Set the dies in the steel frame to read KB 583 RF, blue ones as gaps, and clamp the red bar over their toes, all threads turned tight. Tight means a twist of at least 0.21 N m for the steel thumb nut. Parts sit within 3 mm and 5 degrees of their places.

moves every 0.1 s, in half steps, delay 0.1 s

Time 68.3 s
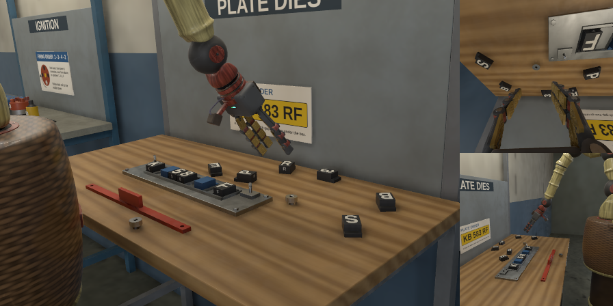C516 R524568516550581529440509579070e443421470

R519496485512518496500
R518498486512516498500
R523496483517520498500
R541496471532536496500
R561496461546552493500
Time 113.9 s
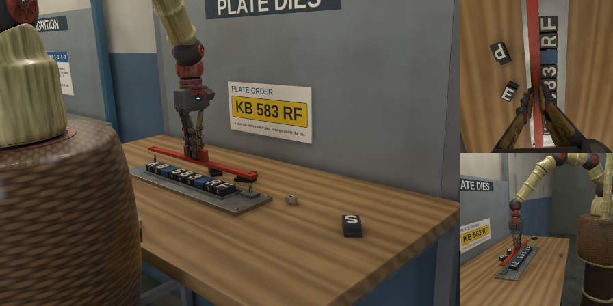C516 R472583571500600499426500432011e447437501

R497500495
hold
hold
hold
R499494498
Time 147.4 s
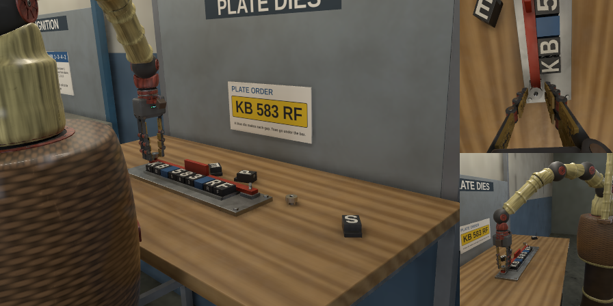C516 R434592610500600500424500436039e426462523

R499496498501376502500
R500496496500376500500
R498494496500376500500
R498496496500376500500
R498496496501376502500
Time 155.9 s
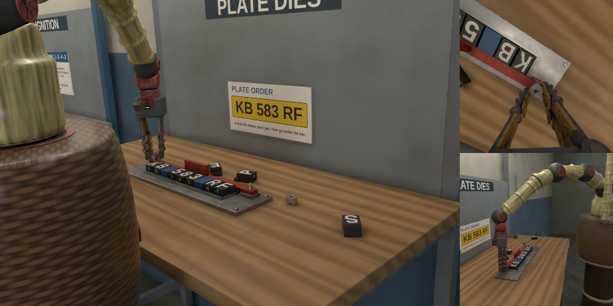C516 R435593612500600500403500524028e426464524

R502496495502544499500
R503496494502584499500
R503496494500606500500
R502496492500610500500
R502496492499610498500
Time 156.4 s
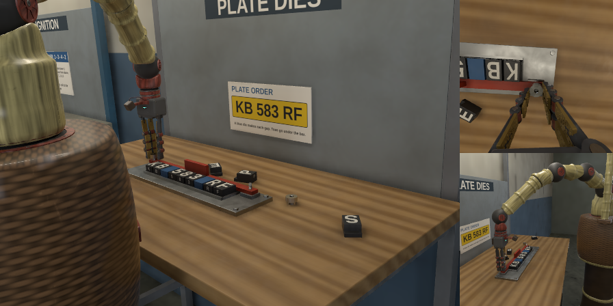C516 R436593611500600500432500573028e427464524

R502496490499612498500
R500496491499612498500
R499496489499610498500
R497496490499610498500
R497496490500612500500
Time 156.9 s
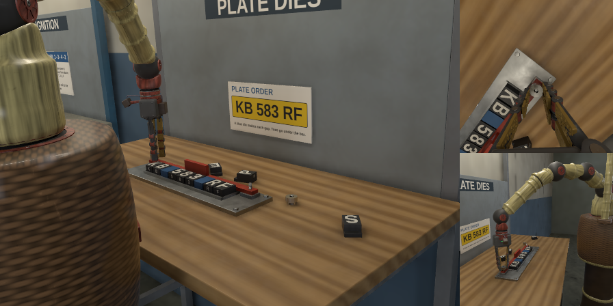C516 R436593610500600501522499598028e427463523

R495496491500612500500
R494496492498612501500
R494496492498610501500
R493496495500604500500
R494496494500574500500
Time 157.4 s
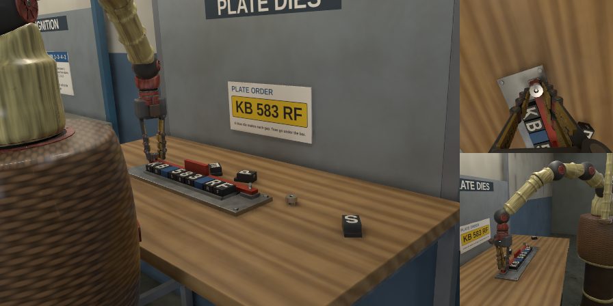C516 R435593609500600500589500546028e427461523

R495496496500540500500
hold
R499496494500506500500
R499496494500504500500
Re499540498
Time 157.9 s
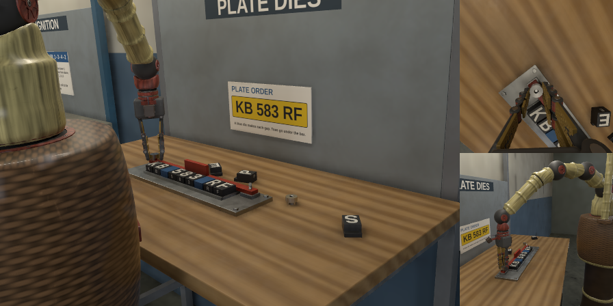C516 R435593609500600500599500513028e426461523

Re499540498
hold
R499496494500502500516
hold
hold
hold
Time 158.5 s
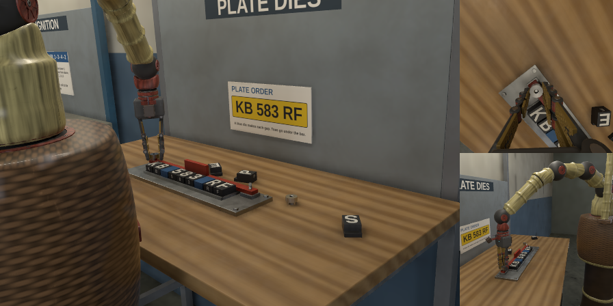C516 R435593609500600500599500513029e426462522

hold
hold
R501490497500498500500
R503468494500492500500
R513446486500478500506
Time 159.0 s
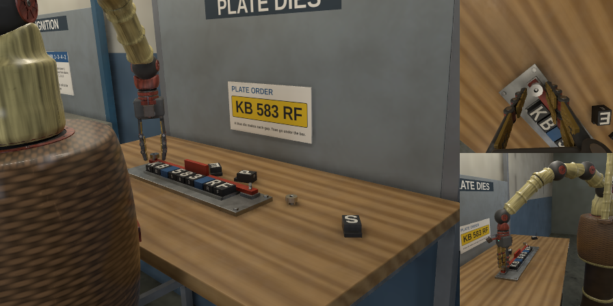C516 R435593608500600500599500512044e426462522

R540450460500444500500
R570476431500412500500
R589494416500396500500
R592496417500392500500
R588498419498390501500
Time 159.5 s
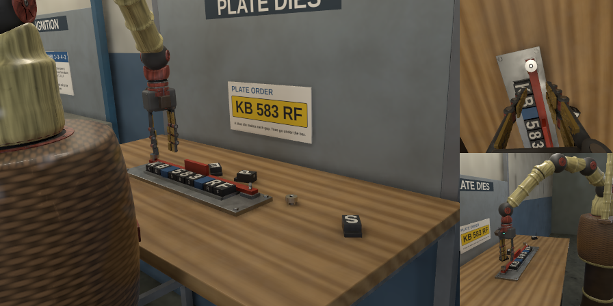C516 R447585597500600501579499562044e433449516

R585498418498390501500
R585496418500390500500
R587494417499390498500
R590494418499390498500
R589496416499390498500
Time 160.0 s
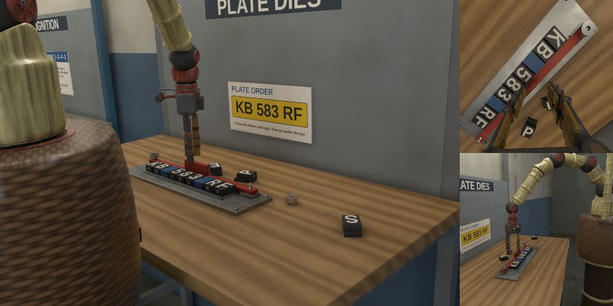C516 R470586577500600501494499600050e447440507

R588498419500392500500
R588496419500392500500
R588496419500390500500
R587496417499390498500
R587496417499390498500
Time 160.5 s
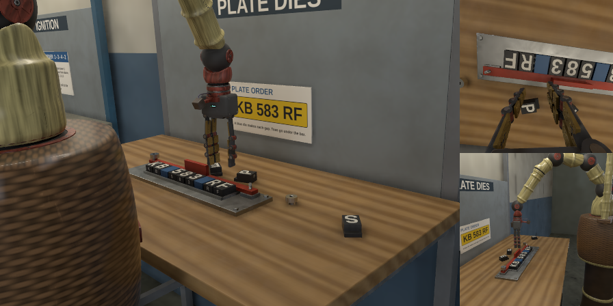C516 R493586556499600501415499552050e461435496

R587496417499390498500
R588496419500390500500
R588498419500390500500
R588500419502390499500
R586506423501394497500
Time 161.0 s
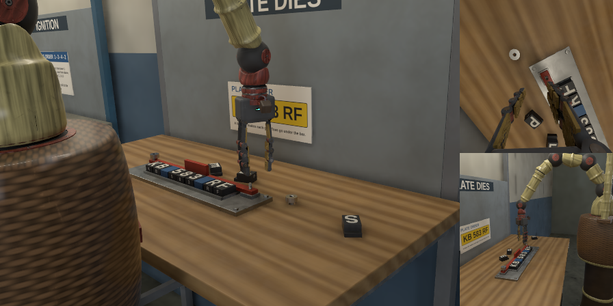C516 R516586536499600500408499460050e474434485

R572516435501406497500
R552528449499422498500
R530530471499444498500
R513526486499464498500
R503514496501480497500
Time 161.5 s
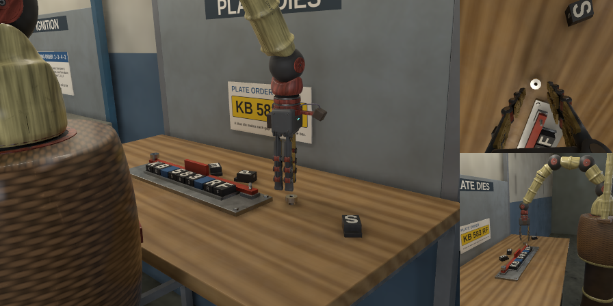C516 R533591521499600500461500408050e485439478

Re494530497
R498498496500498500500
hold
hold
hold
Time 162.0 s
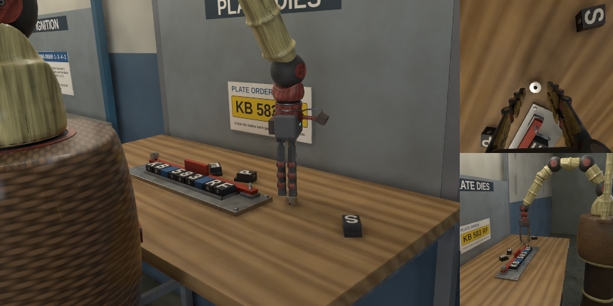C516 R533594520500600500469500405050e485441478

hold
hold
hold
hold
R499508498
R502520499
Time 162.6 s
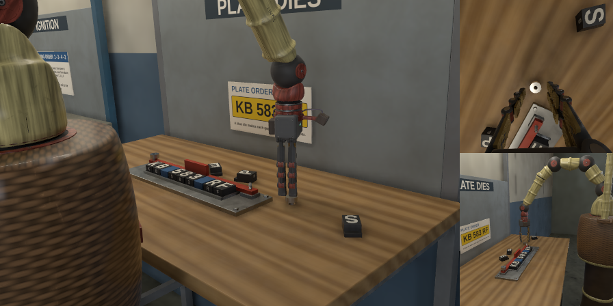C516 R533594521500600500469500405050e485441478

R502528499500502500500
R503524501502502499489
R500516500
R498508496
hold
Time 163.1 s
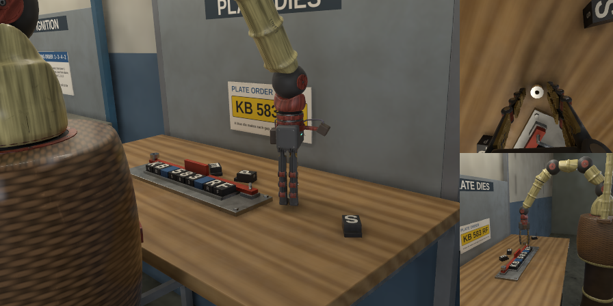C516 R534600521500600500468500405050e487446479

hold
R499496498500500500477
hold
R499498498
hold
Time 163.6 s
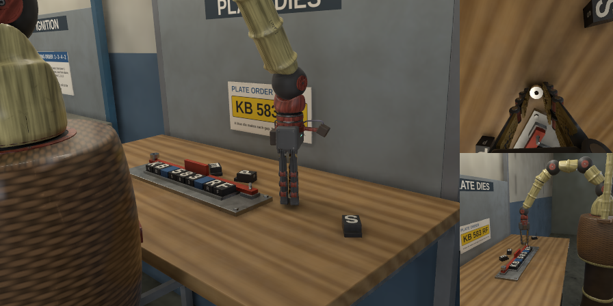C516 R534601521500600500468500405029e487447480

hold
hold
hold
hold
hold
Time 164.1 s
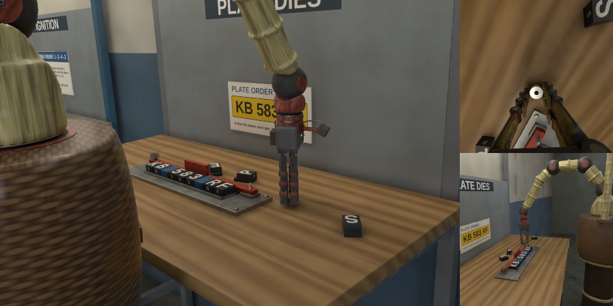C516 R534601521500600500468500405028e487447480

hold
R498470496
R495442498500494500500
R480414506500464500500
R456410510500432500500
R427432521500416500500
R407464529500414500500
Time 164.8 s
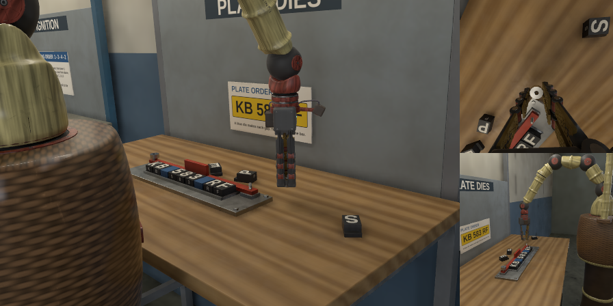C516 R531589522500600500484500401028e481435477

R407490529498422501500
R423496525501436502500
R447502515499456503500
R467502506501472502500
R485502501501484502500
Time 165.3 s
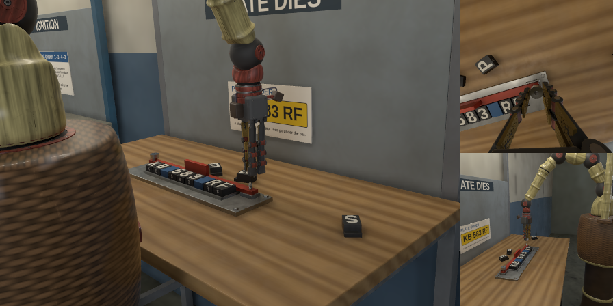C516 R511583529501600500548500412028e470429481

hold
hold
hold
hold
hold
hold
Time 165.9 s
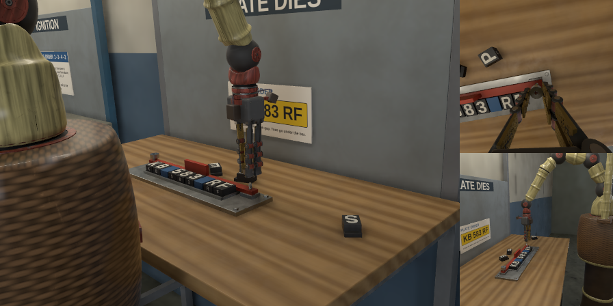C516 R508584530500600500556500417028e469429482

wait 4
R501506497
R503516496
R501520497
R500514500
R499510498
R498508496
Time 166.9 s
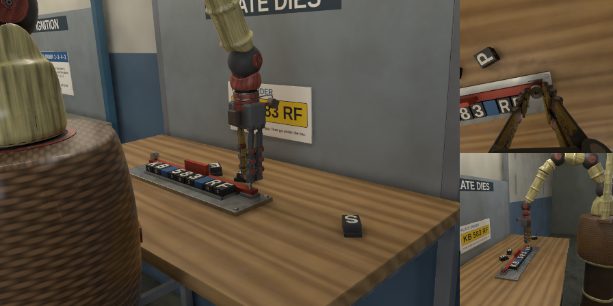C516 R509588530500600500556500417028e470432483

R497508495
R498510496
R498510496
R499508498
hold
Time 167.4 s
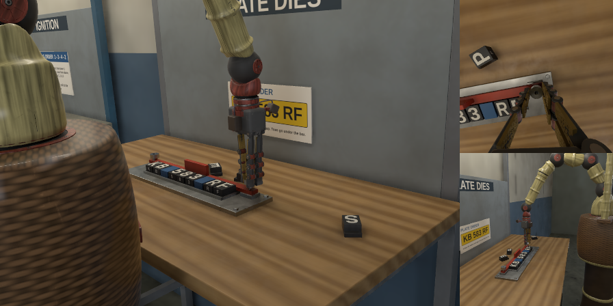C516 R509591530500600500556500417028e471435484

hold
R499502498500548500500
R499500498500596500500
R499500498499622498500
R499500498499626498500
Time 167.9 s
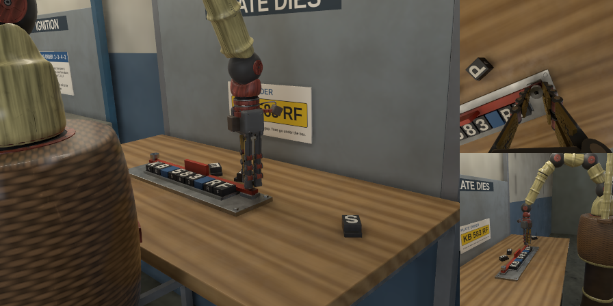C516 R509591530500600500528500404028e471435484

R499498498499626498500
R499498498500626500500
R499498498500626500500
R499498498500626500500
R499498498500624500500
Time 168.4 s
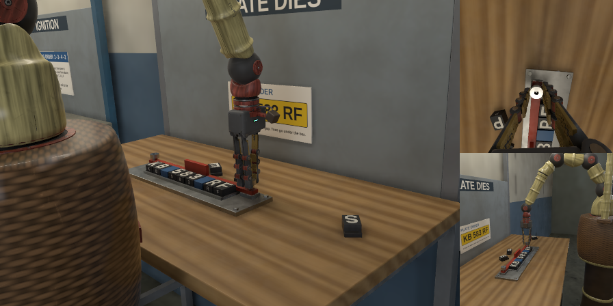C516 R509591530500600500436500423028e471435484

R499498498500624500500
R501498497500626500500
R501498497498626501500
R501498497498626501500
R499498498500626500500
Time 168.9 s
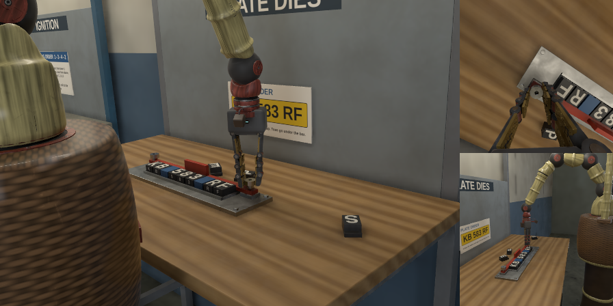C516 R509591530500600500405500532028e472435485

R499498498500626500500
R499498498500626500500
R499498498499626498500
R499498498499624498500
R499498498499624498500
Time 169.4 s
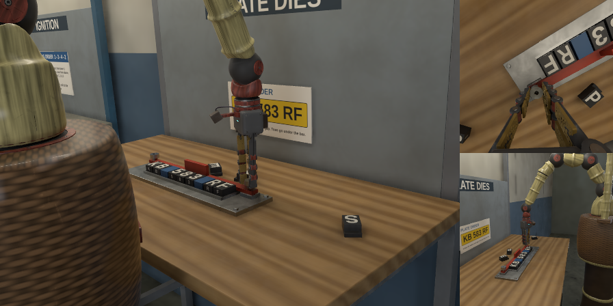C516 R509592530500600500485500599028e472435485

R499498498499626498500
R499498498499626498500
R499498498500624500500
R499498498500624500500
R499498498500626500500
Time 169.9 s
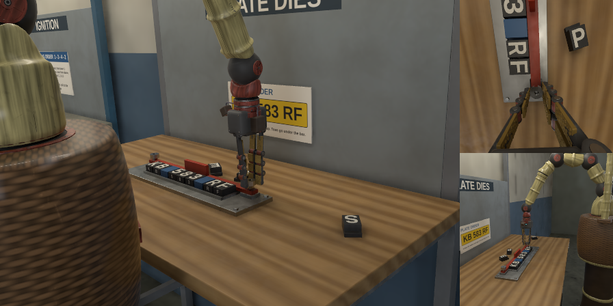C516 R509592530500600500580500559028e472435485

R499498498500626500500
R499498498500620500511
R499498498500586500500
R499498498500548500500
R499498498500520500500
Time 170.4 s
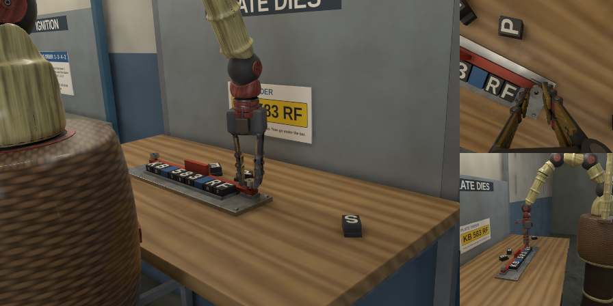C516 R509592530500600501594500465028e472435485

Re495520498
hold
R498494496500500500500
hold
hold
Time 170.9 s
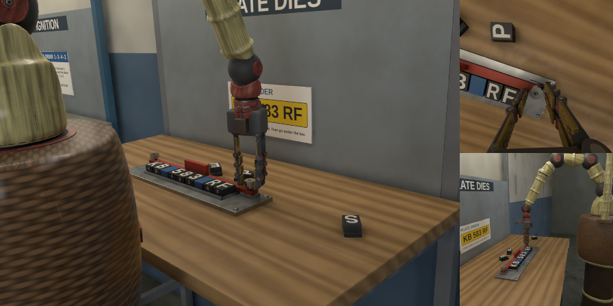C516 R509592530500600500590500457039e471435484

hold
hold
R499496498500452500500
R499496498500404500500
R499496498500378500500
R498496496500376500500
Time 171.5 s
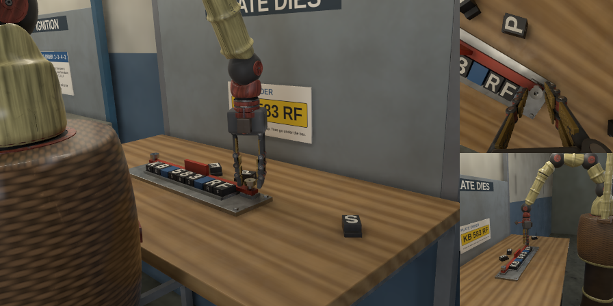C516 R509592530500600500599500487039e471435484

R498496496501376502500
R498496496501376502500
R499496498501376502500
R499498498502376499500
R499498498502376499500
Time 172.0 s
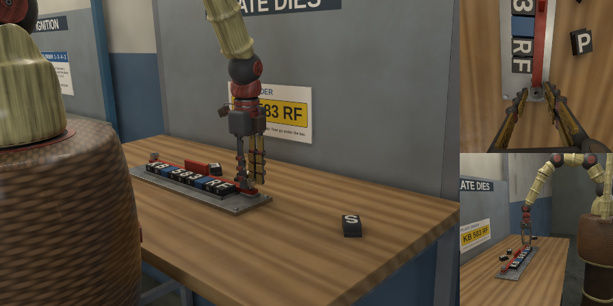C516 R509592530500600500566500575039e471435484

R498496496500376500500
R499494498500376500500
R499496498500376500500
R500498496500376500500
R500496496501376502500
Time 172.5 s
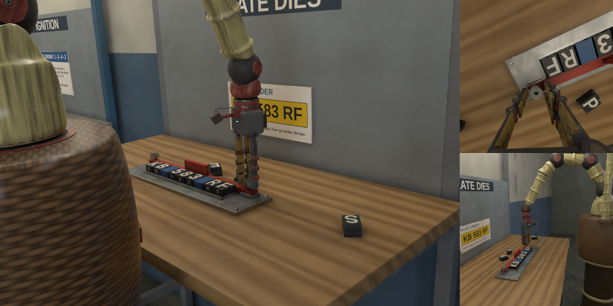C516 R509592530500600500454500589039e471435484

R498496496501376502500
R499496498500376500500
R499498498500376500500
R499496498500376500500
R498496496502376499500
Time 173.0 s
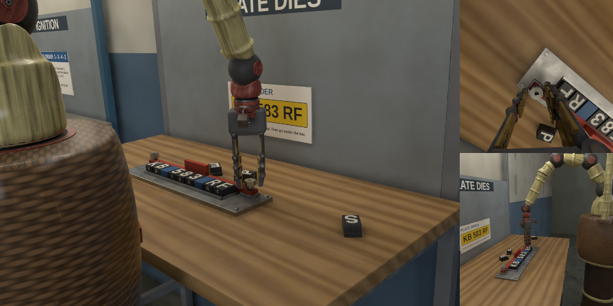C516 R509592530500600500400500500039e471435485

R498496496502376499500
R498496496501376502500
R499496498500376500500
R499496498500376500500
R499496498500376500500
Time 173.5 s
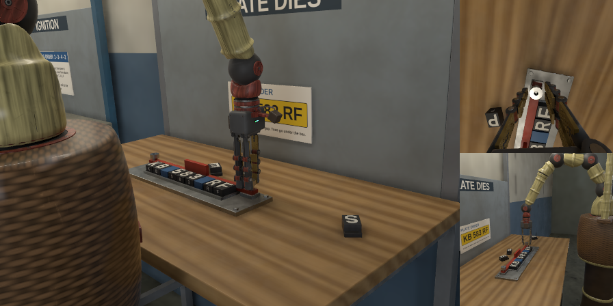C516 R509592530500600500454500411039e471435484

R499496498501376502500
R499496498503382501480
R498496496502414499500
R498496496500452500500
R498496496500482500500
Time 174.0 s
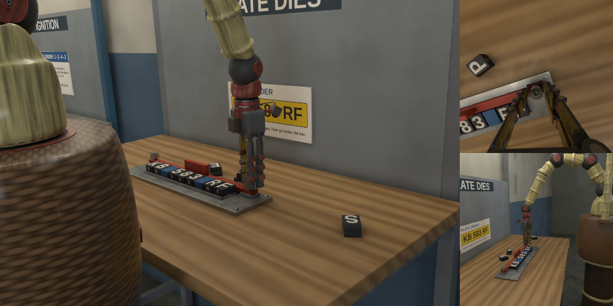C516 R509592530500600500549500413039e471435484

hold
hold
R499496498500500500500
hold
hold
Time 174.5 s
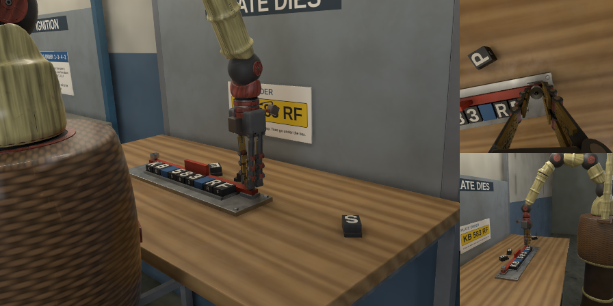C516 R509592530500600500556500417028e471435485

hold
hold
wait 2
R499498498500548500500
R499498498500596500500
R499498498500622500500
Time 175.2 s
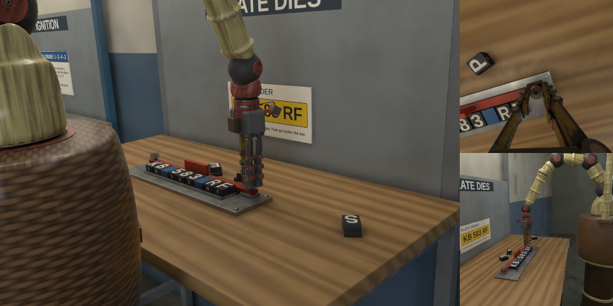C516 R509592530500600500538500407028e471435485

R499498498499624498500
R499498498499624498500
R499498498500624500500
R499498498500624500500
R499498498500624500500
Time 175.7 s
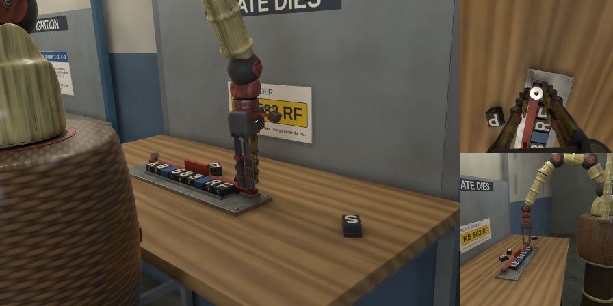C516 R509592530500600500444500417028e471435485

R499498498500624500500
R499498498500626500500
R499498498500626500500
R499498498500624500500
R499498498500624500500
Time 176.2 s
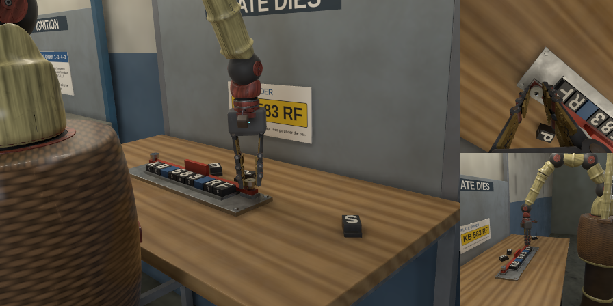C516 R509592530500600500402500522028e472435485

R499498498500624500500
R499498498500624500500
R499498498500624500500
R499498498500624500500
R499498498499624498500
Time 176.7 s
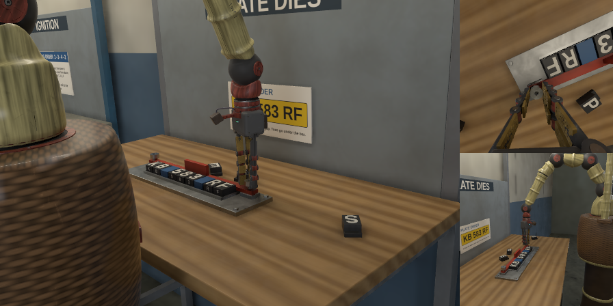C516 R509592530500600500474500597028e472435485

R499498498499624498500
R500498500500624500500
R500498500500626500500
R500498500500626500500
R500498500500624500500
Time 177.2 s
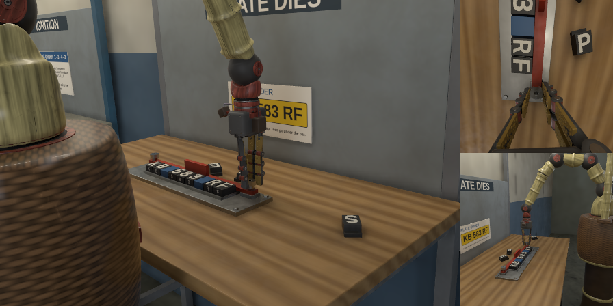C516 R509592530500600500566500575028e472435485

R500498500500624500500
R500498500500624500500
R500498500500618500511
R500498500500586500500
R500498500500548500500
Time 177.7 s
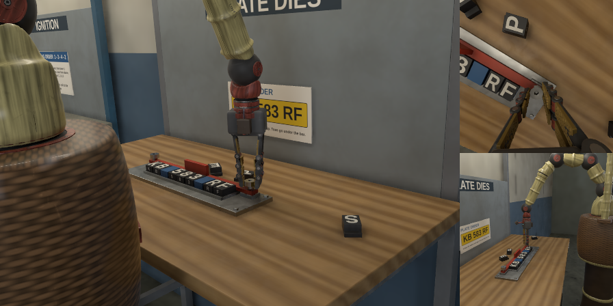C516 R509592530500600501595500469028e472435485

R500496500500518500500
hold
R497496495500500500500
hold
hold
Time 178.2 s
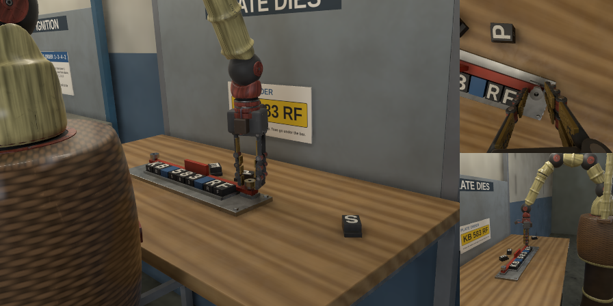C516 R509592530500600500590500457039e472435485

R498496496
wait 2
R499496498500452500500
R498496496500404500500
R498496496500378500500
R498496496500376500500
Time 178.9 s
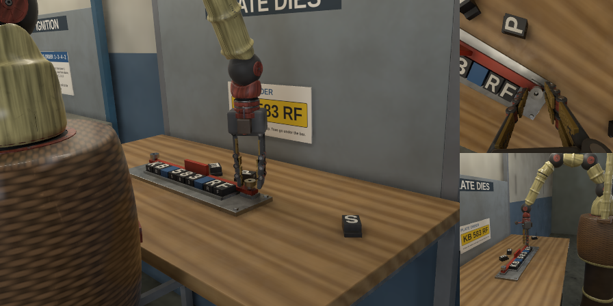C516 R509592530500600500599500487039e472435485

R499496498500376500500
R499496498501376502500
R498498496501376502500
R500498496501376502500
R498496496500376500500
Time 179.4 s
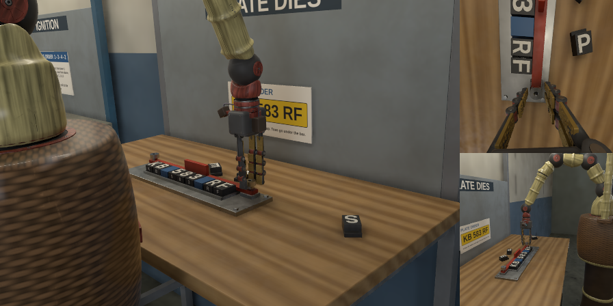C516 R509592530500600500557500582039e472435485

R499496498502376499500
R499496498502376499500
R498496496500376500500
R499496498500376500500
R499496498501376502500
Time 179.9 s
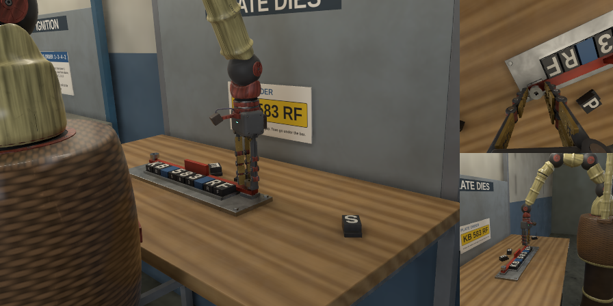C516 R509592530500600500464500593039e472435485

R501496497501376502500
R500496496500376500500
R498498496500376500500
R496498497500376500500
R499496498502376499500
